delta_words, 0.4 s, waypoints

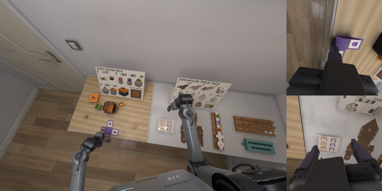R 247 788 198, 0 100 0, 98 0 20, 94. L -322 913 -6, 3 98 22, 15 -22 96, 0. Base. Camera 989, 0 93 36, 100 0 0

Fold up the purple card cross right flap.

R up 1 L right 4 down 1 away 27 tipnear 24 tipleft 4 B500500500
